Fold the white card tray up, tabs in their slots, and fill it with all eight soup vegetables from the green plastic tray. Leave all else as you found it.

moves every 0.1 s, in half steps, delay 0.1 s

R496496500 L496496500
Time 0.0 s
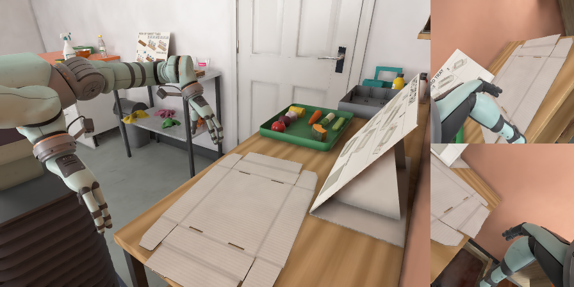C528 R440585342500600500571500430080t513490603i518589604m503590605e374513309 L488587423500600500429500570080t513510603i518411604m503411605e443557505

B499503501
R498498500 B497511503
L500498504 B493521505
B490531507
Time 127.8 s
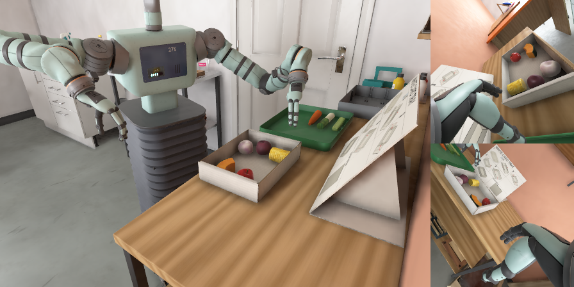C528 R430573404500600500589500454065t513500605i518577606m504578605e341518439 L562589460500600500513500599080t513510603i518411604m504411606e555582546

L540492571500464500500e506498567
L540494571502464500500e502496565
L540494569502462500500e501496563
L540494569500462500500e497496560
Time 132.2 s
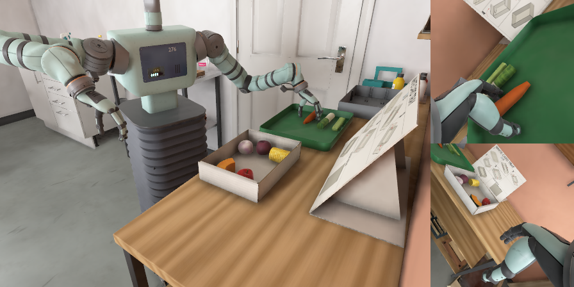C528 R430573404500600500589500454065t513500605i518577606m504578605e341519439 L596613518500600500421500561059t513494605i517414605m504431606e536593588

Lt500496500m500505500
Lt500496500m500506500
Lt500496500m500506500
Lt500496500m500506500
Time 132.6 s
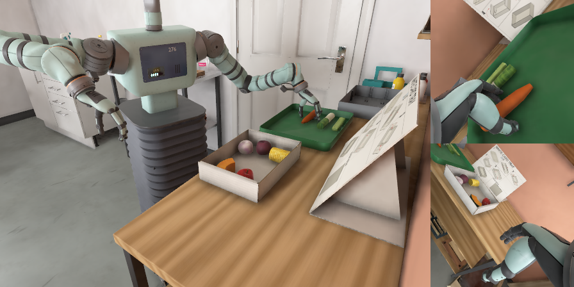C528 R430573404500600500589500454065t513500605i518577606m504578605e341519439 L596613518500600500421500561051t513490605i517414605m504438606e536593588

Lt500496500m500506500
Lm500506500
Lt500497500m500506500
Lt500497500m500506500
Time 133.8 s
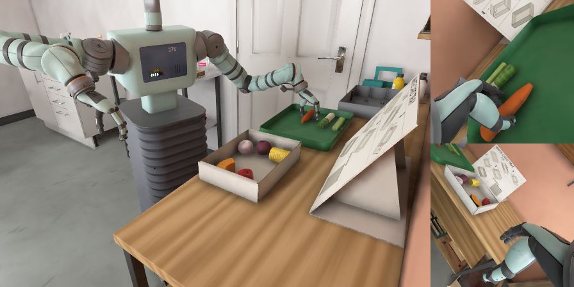C528 R430573404500600500589500454065t513500605i518577606m504578605e341519439 L595613518500600500421500561032t514481604i517423608m504448606e536593588

L500468502t499494499m500507497
L500444502i500498499m500508497
L498430502
L498450502t499493499
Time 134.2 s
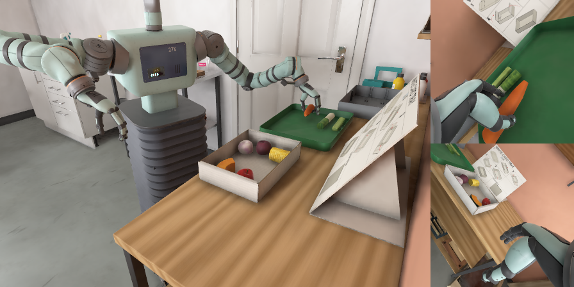C528 R430573404500600500589500454065t513500605i518577606m504578605e341519439 L595603518500600500421500561032t514481604i517422607m503449606e541588589

Li500501500
Lt498492499m501508498
hold
L494494497500502500500
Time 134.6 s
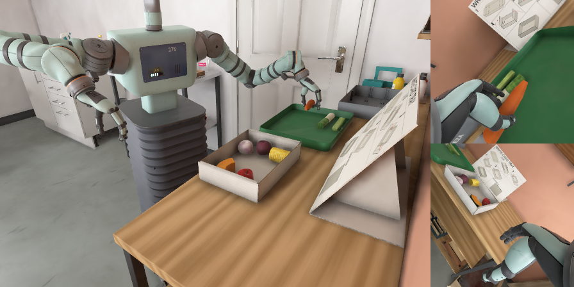C528 R430573404500600500589500454065t513500605i518577606m504578605e341519439 L596601518500600500421500561032t514480604i517423607m503449607e542587589

L477478475500516500500t498492498i500501500m500509496
L457462453500530500500e522488483
L447464441498536500500e523490475
L441472437498538500500e524492471
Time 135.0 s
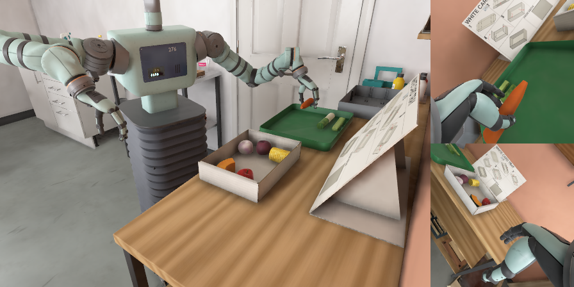C528 R430573404500600500589500454065t513500605i518577606m504578605e341519439 L588595509500600500433500575031t513480604i517424607m503449607e545585586

L437478434500538500500e524492465
L437482434500538500500e523494458
L437484434500538502500e522496454
L438488432500538502500
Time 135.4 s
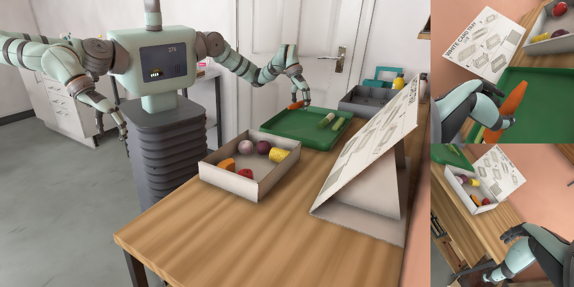C528 R430573404500600500589500454065t513500605i518577606m504578605e341519439 L575592494500600501457500590031t513480604i517424607m503449606e551584577

L438490432498538502500
L440490432498538502500e511504439
L438492432498538502500e508506432
L438494432498538500500t497492498m501510496e506504430
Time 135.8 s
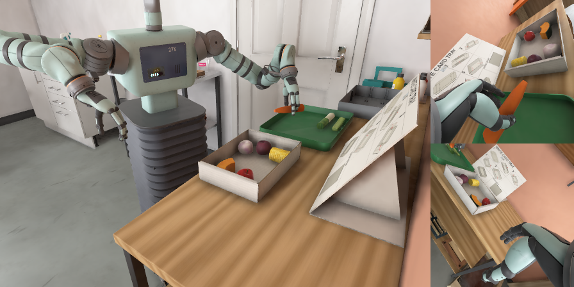C528 R430573404500600500589500454065t513500605i518577606m504578605e341519439 L561590478500600500484500599031t513480604i517424607m503449606e554584564

L437494434500538500500e503504428
L437494434500538502500e499504425
L439496434498538502500e493504425
L439498434498536500500e489504424
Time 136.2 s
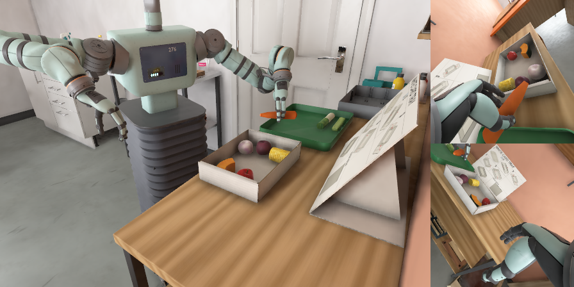C528 R430573404500600500589500454065t513500605i518577606m504578605e341519439 L548590463500600500514500599031t512481604i517424607m503449607e554584548

L439500434498536500500e485500424
L439500434498538500500e479500423
L439502434500538500500e473498422
L439506436500536502500e469498422
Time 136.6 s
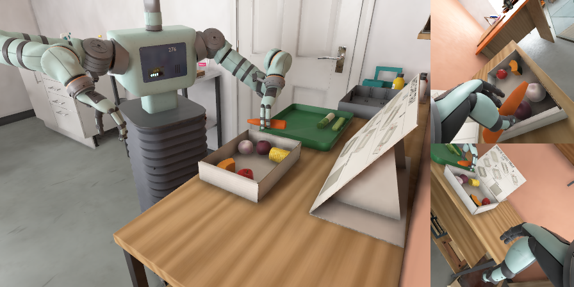C528 R430573404500600500589500454065t513500605i518577606m504578605e341518439 L535591448500600501541499591031t512481604i517424607m503449607e550584531

L441512437498536502500
L447518441498534500500
L466530466498520500500
L489544493498506500500
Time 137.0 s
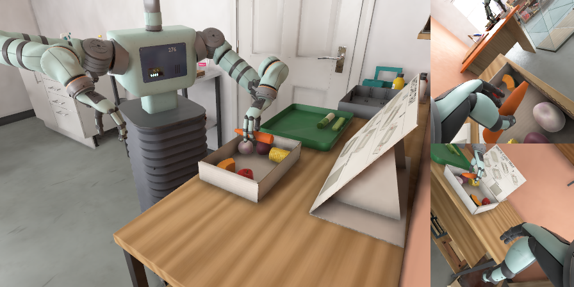C528 R430573403500600500589500454065t513500605i518577606m504578605e341518439 L524596436500600501561500579031t512481604i517424607m503449607e543584518

L501552506
L503552508
L501548508e476528511
L502542504
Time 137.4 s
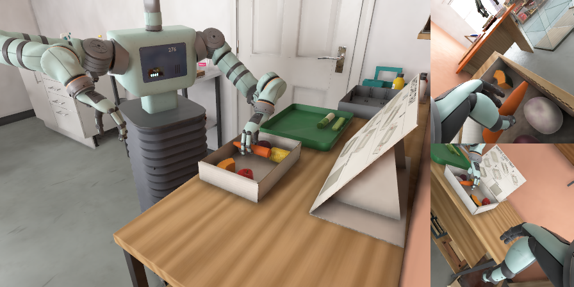C528 R430573404500600500589500454065t513500605i518577606m504578605e341518439 L524608437500600500561500579031t512481604i517424607m503449607e539590521

L500530502
L500518504t498493499m501508497
Lt499498500m500503499
Lt500501500m500499500
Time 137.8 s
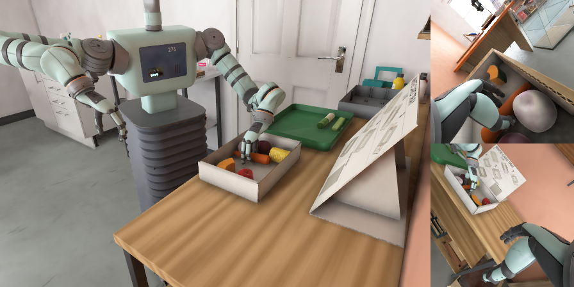C528 R430573404500600500589500454065t513500605i518577606m504578605e341518439 L524613437500600500561500579032t512482604i517424607m503449607e537592522

L502498502i500499500
Li500501500
Li500502500
Li500504500
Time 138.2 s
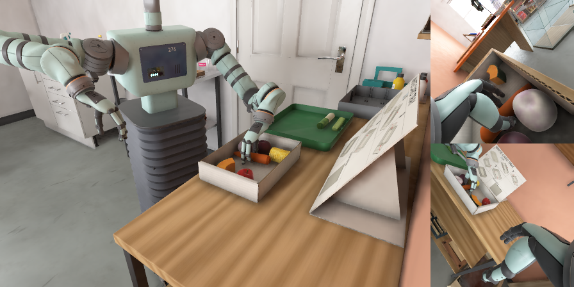C528 R430573404500600500589500454065t513500605i518577606m504578605e341518439 L524613437500600500561500579034t513483604i517425607m503448607e537592522

Li500504500
Li500504499
Li500504499
L502496502i500504499
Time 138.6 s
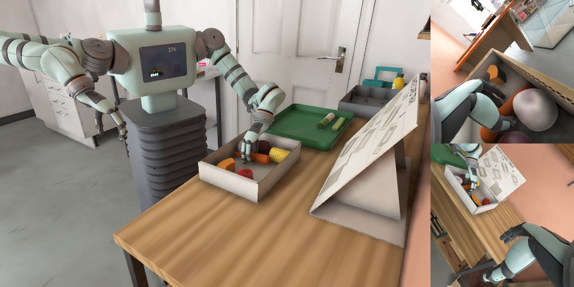C528 R430573404500600500589500454065t513500605i518577606m504578605e341518439 L524613437500600500561500579031t513483604i517430606m503448607e537592522

Li500504499
Li500504499
Lt499499500i500505500
Li500505500
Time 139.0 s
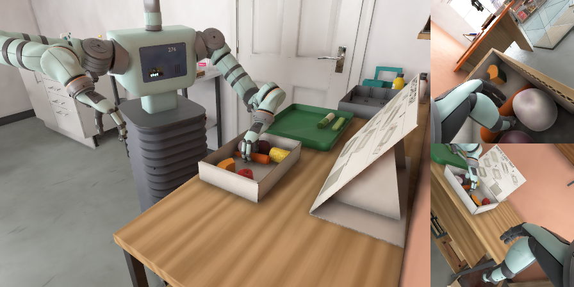C528 R430573404500600500589500454065t513500605i518577606m504578605e341518439 L524613436500600500561500579029t512483604i517435605m503448607e537592522

Li500505499m500501499
Lt500498499i500504499
Li500504499
Li500503500
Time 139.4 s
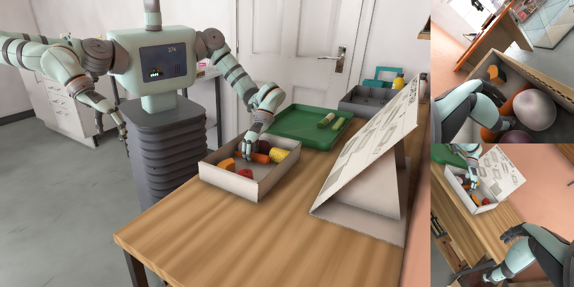C528 R430573404500600500589500454065t513500605i518577606m504578605e341518439 L524613437500600500561500579025t512482604i517441604m503447606e537592522

hold
Lt500499500m500502500
hold
hold
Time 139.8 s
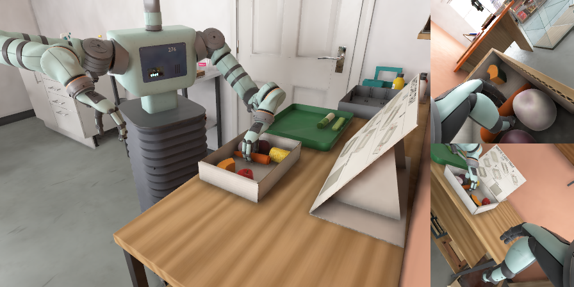C528 R430573404500600500589500454065t513500605i518577606m504578605e341518439 L524613437500600500561500579024t512482604i517443605m503448607e537592522

L502494504
L502476504
L500452502
L500422502m500502499
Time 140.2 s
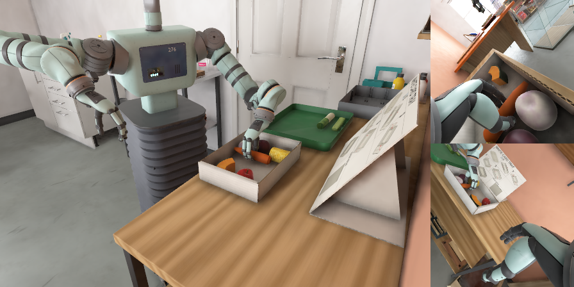C528 R430573404500600500589500454065t513500605i518577606m504578605e341518439 L524608437500600500561500579024t512482604i517443605m503448607e539590522

L503406506500498500500t500494500i500504500m500506499
L527422525500484500500t500499500i500499500m500501499e535470508
L553448549500470500500t500510501i500490501m500491499e536488539
L565468560500464502500t500519500i501481501m500483498e535496557
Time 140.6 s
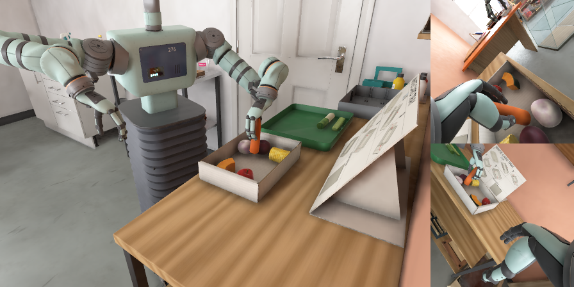C528 R430574404500600500589500454065t513500605i518577606m504578605e341518439 L530592442501600500551500586026t512483604i517441605m502447606e547584524

L567478562500464502500t500522500i501479501m501471498e533496564
L567484560500464500500t500514500i501484500m501478500e529496564
L567488560502464500500m501486500e523496563
L567490560502462500500e518496565
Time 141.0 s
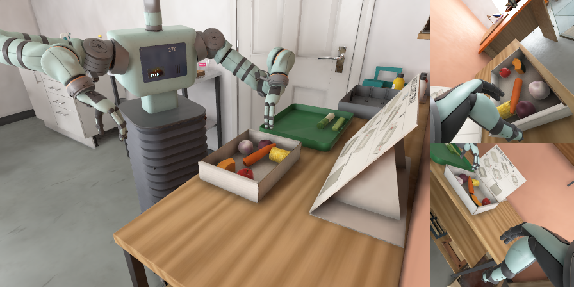C528 R430573404500600500589500454065t513500605i518577606m504578605e341518439 L545589455500600500525500597071t512504605i518420606m503420606e553583539

L567490560500462500500e516494564
L567492562500464500500i500499500e513494562
L569492563502464500500e509492559
L569492561502464498500e507490557
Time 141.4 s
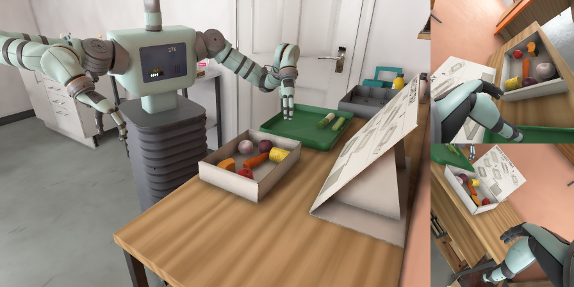C528 R430573404500600500589500454065t513500605i518577606m504578605e341518439 L560587468499600500497500600073t512504605i518418606m503418606e556582554

L567494560500464498500e503492555
L567496560500462500500e502494553
L567496560500462500500e500492548
L567496560502464498500e497492544
